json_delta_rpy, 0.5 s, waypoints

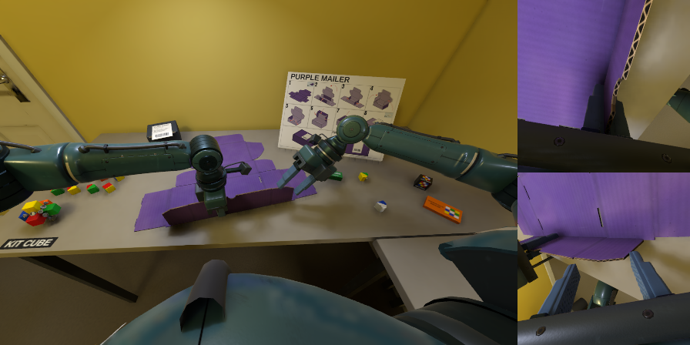R 408 -176 79, -1 62 -78, 3 -78 -62, 62. L 411 26 21, 0 0 -100, -100 -2 0, 3. Base. Head -13 43. Camera 108 -19 445, 71 -16 -69, -22 -98 0

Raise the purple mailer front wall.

{"right": {"position": {"x": 52.2, "y": 59.2, "z": -1.3}, "rotation": {"roll": 0.8, "pitch": 0.4, "yaw": 0.6}, "grip": 0.55}, "left": {"position": {"x": -0.2, "y": -0.9, "z": -9.9}, "rotation": {"roll": 0.1, "pitch": 0.5, "yaw": -0.2}, "grip": 0.00}}
